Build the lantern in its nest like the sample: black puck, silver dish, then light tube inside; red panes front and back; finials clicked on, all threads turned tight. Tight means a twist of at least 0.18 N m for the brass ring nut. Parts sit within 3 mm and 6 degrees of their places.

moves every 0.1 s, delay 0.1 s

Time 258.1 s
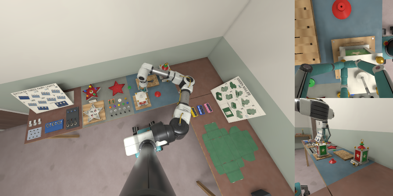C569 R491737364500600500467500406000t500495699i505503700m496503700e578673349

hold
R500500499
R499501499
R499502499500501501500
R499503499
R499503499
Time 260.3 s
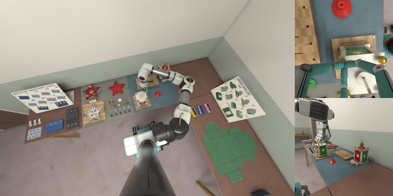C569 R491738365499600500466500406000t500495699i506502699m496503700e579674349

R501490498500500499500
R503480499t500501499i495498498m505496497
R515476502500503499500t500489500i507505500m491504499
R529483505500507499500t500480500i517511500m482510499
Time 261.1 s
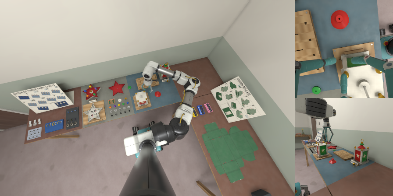C569 R504735367500600500457500410040t500473699i522513699m477513699e589672344

R551545510500512499500
R550545510500512500500
R547544509500512500500
R542543508500510500500
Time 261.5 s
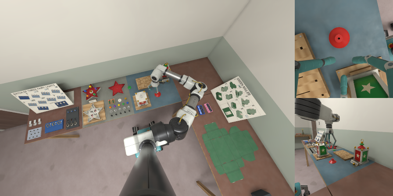C569 R521751371500600499444500417042t500473699i523514699m476514699e601675335

R529537506500507499500
R516530503501504499500
R506519501
hold
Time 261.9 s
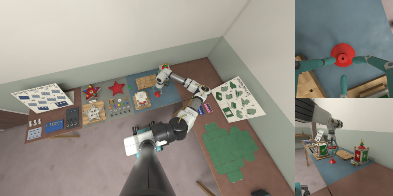C569 R532764374501600499436500423042t500473699i523514699m476514699e606678329

hold
hold
hold
R498509499
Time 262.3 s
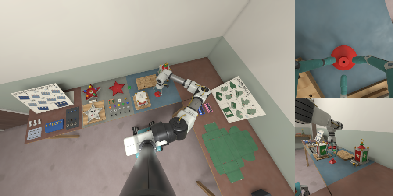C569 R533767374501600500436500423042t500473699i523514699m476514699e607678329

R497519499500500501500
R497527498
R498526499e498507499
R499517498
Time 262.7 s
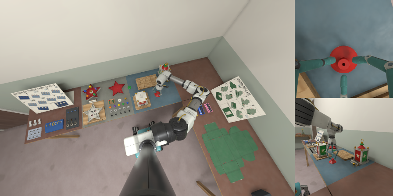C569 R532773374500600499436500423042t500473699i523514699m476514699e606680329

hold
hold
hold
R499499499
hold
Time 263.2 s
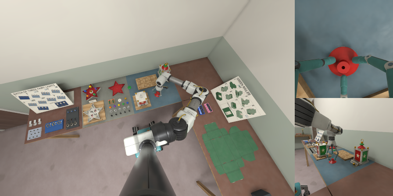C569 R532777374500600500436500423042t500473699i523514699m476514699e605681329

hold
Rt500502500i498499500m502499500
Rt500504500i496498500m504498500
Rt500504500
Rt500504500i496498500m504498500
Rt500504500i496498500m504498500
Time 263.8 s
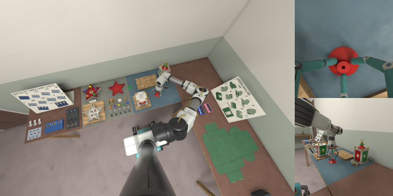C569 R532777374500600500436500423034t500477699i520512699m480512699e605681329

Rt500504500i496498500m504498500
Rt500504500i497498500m504497500
Rt500504500i497498500m504497500
Rt500499500i496498500m500499500
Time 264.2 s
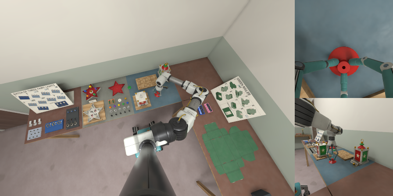C569 R532777374500600500436500423025t500481699i516510699m484510700e605681329

Rt500502499i497498499m504498498
Rt500507498i492495497m509495497
Rt500511497i490494496m513493496
Rt500509497m512493496
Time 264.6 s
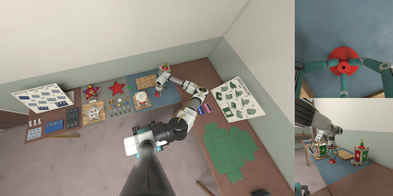C569 R532777374500600500436500423023t500482699i515508699m484509699e605681329

Ri489495496
Rm511492496
hold
hold
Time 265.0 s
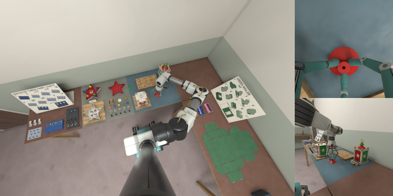C569 R532777374500600500436500423022t500483699i514508699m485509699e605681329

R500487499
R500473499
R499453499
R498439498
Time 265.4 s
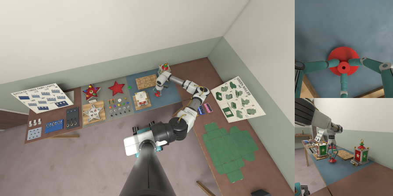C569 R532772374500600500436500423022t500483698i514508699m484509699e606680329

R495430497500499500500
R492426495500498500500
R484427491500495500500i489495496m513492495
R475430487500493500500t500509498i487494496m514491495
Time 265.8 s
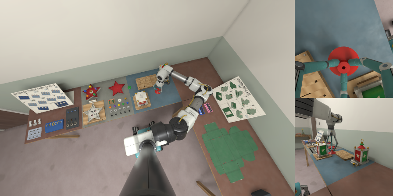C569 R531749373500600500437500422022t500483698i514508699m484509699e608673330

R464437482500489499500e482483520
R455444477499486499500
R447454473499484499500i487494495
R441463471499482500500
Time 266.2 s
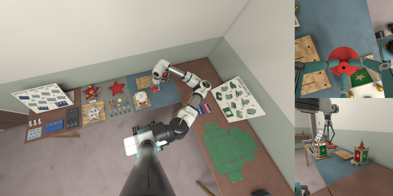C569 R518728367500600500448500415022t500483699i514508699m484509699e602667336

R437470469500481500500
R435474468500480500500e450484529
R436477468500481500500e447477527
R441482470500482500500e452472522
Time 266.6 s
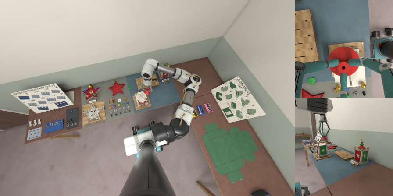C569 R498718357500600500468500405021t500483699i514508699m484509699e586665347

R456496477500487500500e465483514
R473509485500492500500e480495507
R488513492
hold
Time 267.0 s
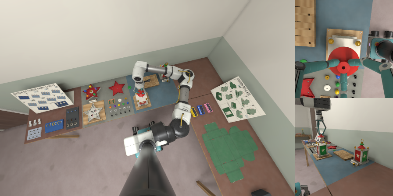C569 R485717351501600500482500402021t500483699i514508699m484509699e572658353

hold
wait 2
R499499499
R499501499
R499503500
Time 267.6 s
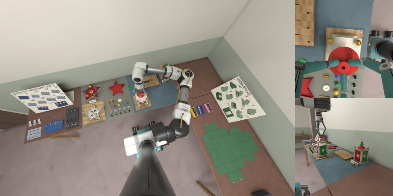C569 R484718350500600500483500402021t500483699i514508699m484509699e571658353

R499505499
R499505499
R499505499
R499505499
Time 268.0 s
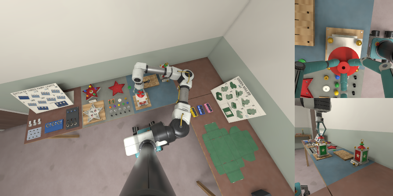C569 R484720350500600500482500402021t500483699i514508699m484509699e571659353

R499505499
R499505499
R499505499
R500505498
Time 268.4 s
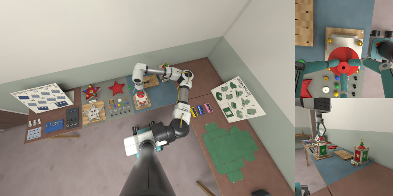C569 R484722351500600500483500402021t500483699i514508699m484509699e571660353

hold
hold
R499499499
hold
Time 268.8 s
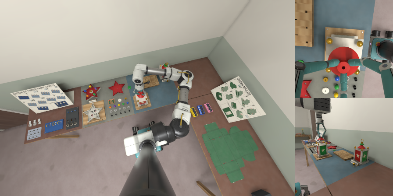C569 R484724351500600500482500402021t500483699i514508699m484509699e571661353

R499499499
hold
R499501498
R499506498500500501500
R500510498
R500512498
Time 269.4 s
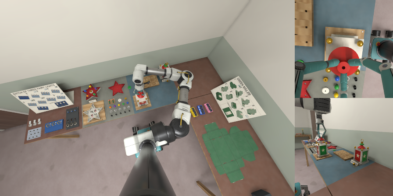C569 R484725350500600500482500402021t500483699i514508699m484509699e571661353

R500513499501500501500
R499515499
R500517498i488495496m515491494
R500517498
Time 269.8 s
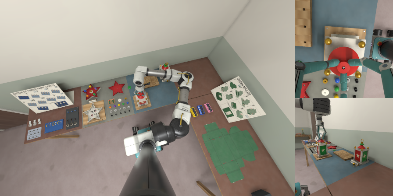C569 R484730351499600500482500402021t500483699i514508699m484509699e573664352

R500514498
R499508499
hold
Rm514492495
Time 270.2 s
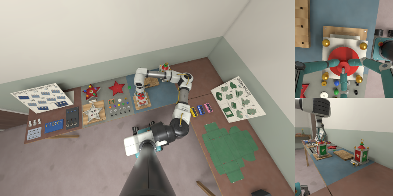C569 R484735350499600500482500402021t500483699i514508699m484509699e573666352

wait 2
Rt500505499i494497498m507496498
Rt500499500i500500501m500499500
Ri501500500m499500500
Rt500498500i501501500m499501500
Rt500498500i502501500m499501500
Rt500497500i502502500m498501500
Rt500496500i505503500m496502500
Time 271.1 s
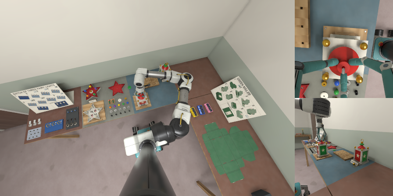C569 R484735350499600501482500402027t500479699i516509699m482510700e573667352

Rt500496500i505503500m496502500
hold
hold
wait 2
R499487499t500494500i505503500m495503500
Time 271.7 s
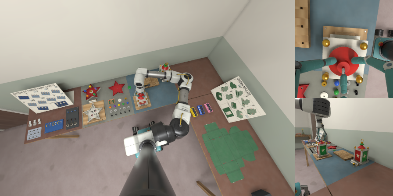C569 R484735350499600501482500402037t500475699i521513699m478512700e573667352

R498473500t500490500i509505500m492505500
R494456505500502500500
R487451512500505500500i504502500
R476472525499511500500
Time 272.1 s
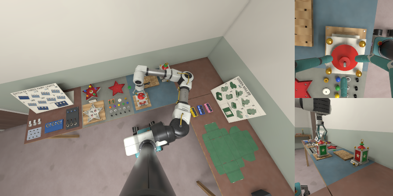C569 R483726352499600501481500402056t500465699i530518700m471517700e572663352

R466502536499516500500
R461529542499518500500
R461542543500519500500
R462548541501519499500
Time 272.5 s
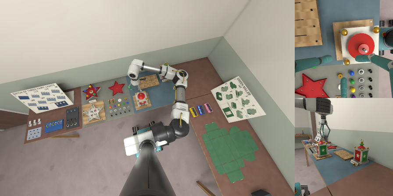C569 R472726364499600499465499407057t500465699i530518700m470517700e562662355

R463550541501518500500
R462551541501518500500
R463551541501518500500
R463551541501518500500
